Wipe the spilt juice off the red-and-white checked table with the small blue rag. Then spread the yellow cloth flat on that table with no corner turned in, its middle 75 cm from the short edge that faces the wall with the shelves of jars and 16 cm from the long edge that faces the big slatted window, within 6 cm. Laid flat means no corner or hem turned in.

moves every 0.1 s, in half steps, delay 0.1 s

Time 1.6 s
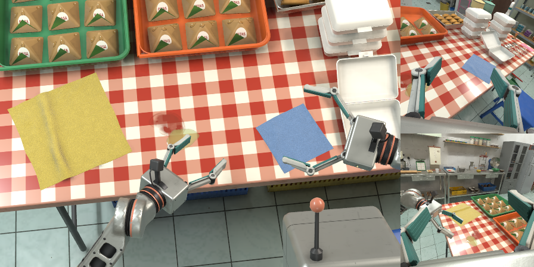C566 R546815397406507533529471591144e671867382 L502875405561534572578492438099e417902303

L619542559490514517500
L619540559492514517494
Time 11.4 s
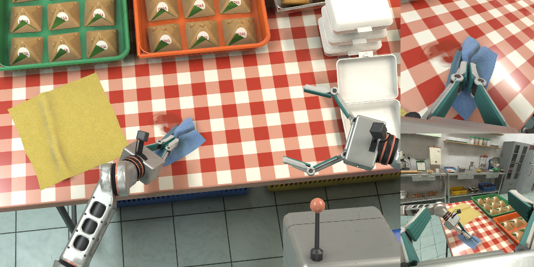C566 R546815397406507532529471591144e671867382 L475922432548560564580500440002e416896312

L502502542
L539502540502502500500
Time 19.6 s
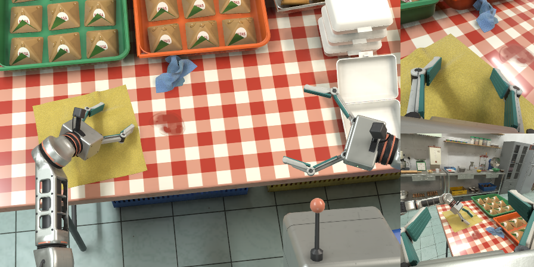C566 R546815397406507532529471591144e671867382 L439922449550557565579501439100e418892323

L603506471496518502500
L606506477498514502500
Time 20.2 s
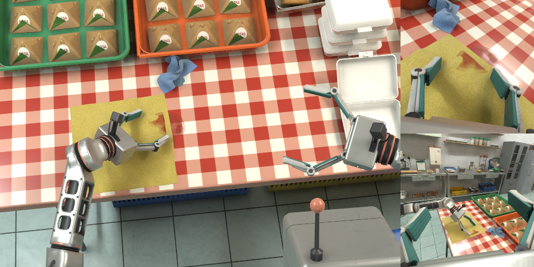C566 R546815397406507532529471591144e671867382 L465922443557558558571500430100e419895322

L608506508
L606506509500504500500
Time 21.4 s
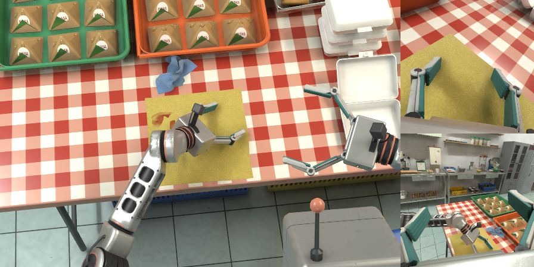C566 R546815396406507533529471591144e671867382 L518922449561557555567500426100e440904339

L605506517500500498500
L605506517502500498500
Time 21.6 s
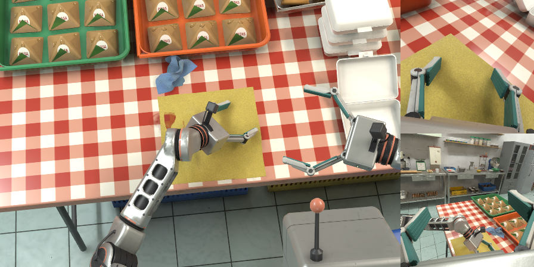C566 R546815397406507533529471591144e671867382 L526922450561557555567500426100e445905342

L605506517
L605506517500500498500
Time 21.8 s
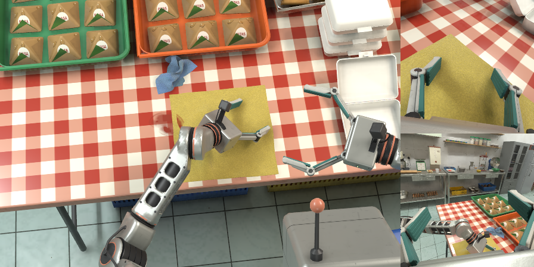C566 R546815397406507533529471591144e671867382 L535922452561556555567500426100e451905345

L603506519
L601506517500500498500
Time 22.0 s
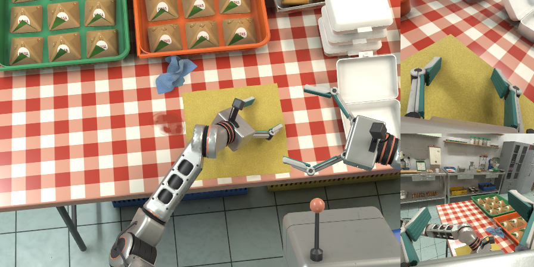C566 R546815397406507533529471591144e671867382 L544922453562556555567500426100e457906348

L595506516e576504525
L577506513
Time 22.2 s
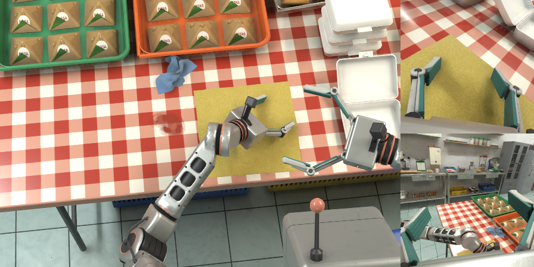C566 R546815397406507533529471591144e671867382 L552922455562555556567500426100e463906351

L557506509
L534506505500500500500
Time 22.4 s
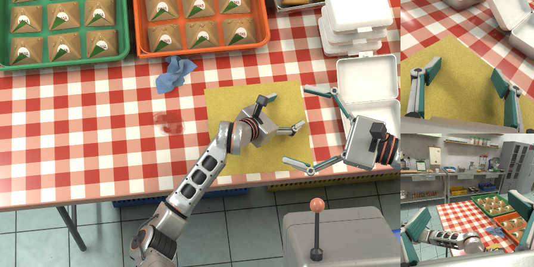C566 R546815397406507533529471591144e671867382 L559922456562555556567500425100e469906353

hold
hold
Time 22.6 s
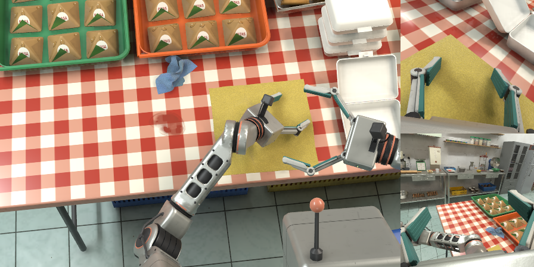C566 R546815396406507532529471591144e671867382 L561922456562555556567500426100e472906354

hold
hold
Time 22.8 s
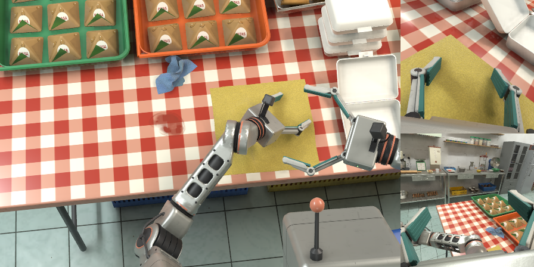C566 R546815397406507532529471591144e671867382 L562922457562555556567500425100e472906354

L500488500
L500466500500500500504
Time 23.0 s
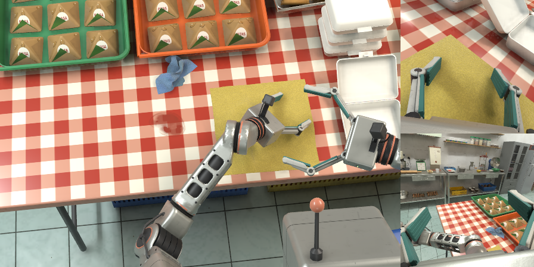C566 R546815396406507532529471591144e671867382 L562922456562555556567500425100e472906354

L497438494
L493418483500500500515
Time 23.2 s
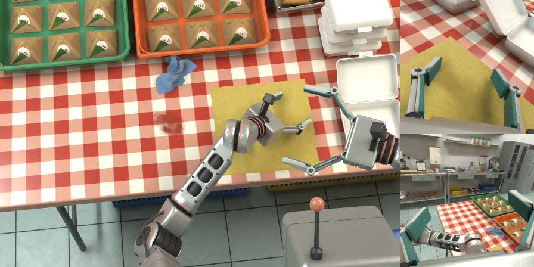C566 R546815397406507532529471591144e671867382 L562918456562555556567500425104e471904355

L485408465
L478404450498500500512
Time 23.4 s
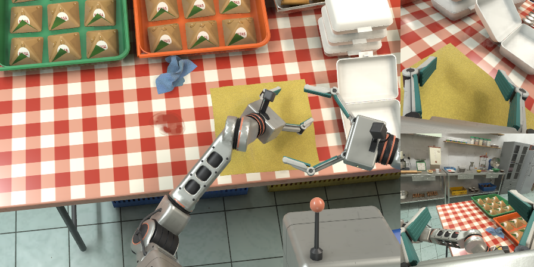C566 R546815396406507532529471591144e671867382 L561912455562555556567500426115e470903356

L471402437
L470402429500500500511
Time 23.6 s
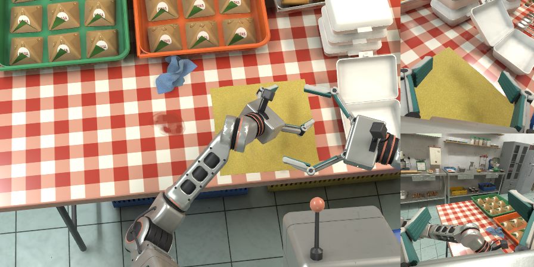C566 R546815397406507532529471591144e671867382 L558902449562555556567500426127e464900357

L470402427e452472502
L470406429500500500506
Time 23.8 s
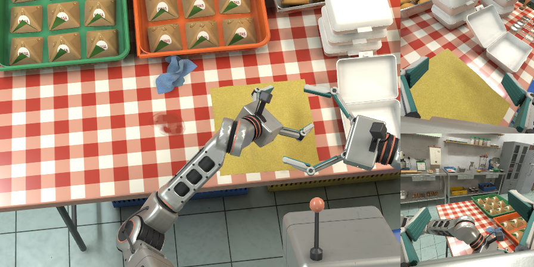C566 R546815397406507532529471591144e671867382 L556893443562555557567500426138e459897357

L475418442
L480438456
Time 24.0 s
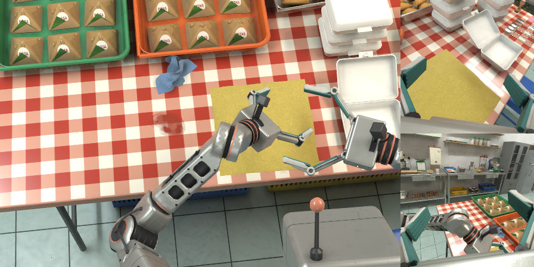C566 R546815397406507532529471591144e671867382 L554887438562554557567500426144e458896357

L488464473
hold
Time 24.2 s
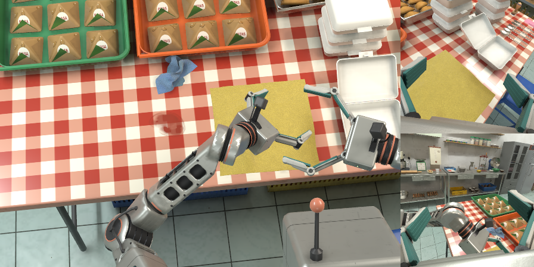C566 R546815397406507532529471591144e671867382 L552882434562554557567500426144e455894357

hold
hold
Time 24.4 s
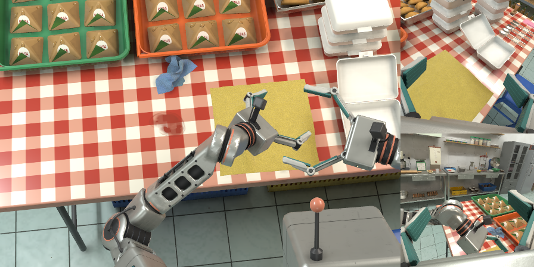C566 R546815397406507532529471591144e671867382 L552881434562555557567500426144e454892357

hold
hold
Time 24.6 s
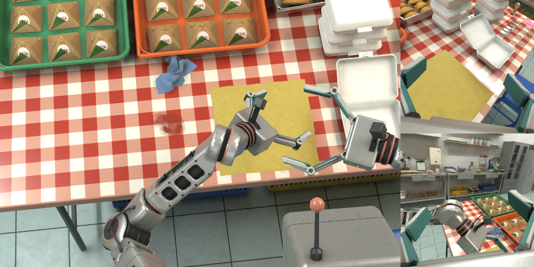C566 R546815397406507532529471591144e671867382 L552881434562555556567500426144e454892357

hold
hold
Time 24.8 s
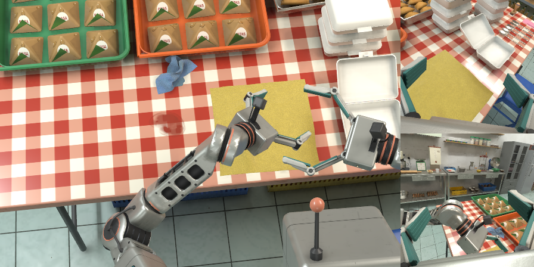C566 R546815397406507532529471591144e671867382 L552881434562555556567500426144e454892357

hold
hold
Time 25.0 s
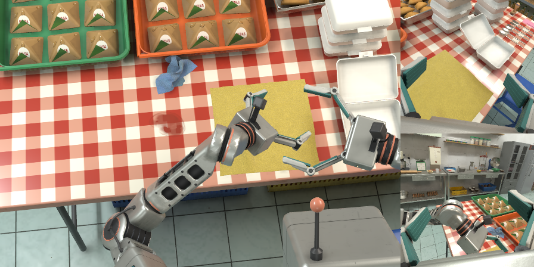C566 R546815397406507532529471591144e671867382 L552881434562555556567500426144e454892357

hold
hold
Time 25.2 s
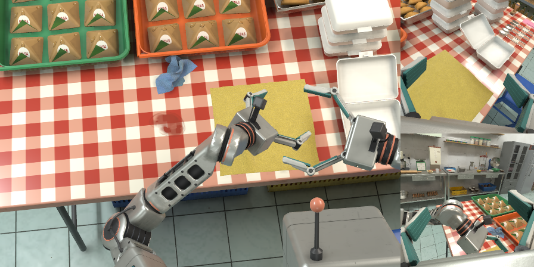C566 R546815397406507532529471591144e671867382 L552881434562555556567500426144e454892357

hold
hold
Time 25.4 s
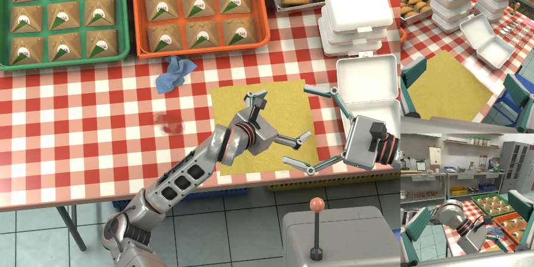C566 R546815397406507532529471591144e671867382 L552881434562555556567500426144e454892357

hold
hold
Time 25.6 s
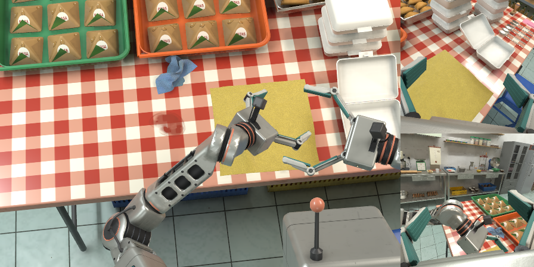C566 R546815397406507532529471591144e671867382 L552881434562555556567500426144e454892357

hold
hold
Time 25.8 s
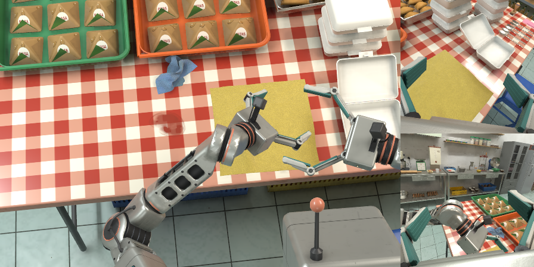C566 R546815397406507532529471591144e671867382 L552881434562555556567500426144e454892357

done
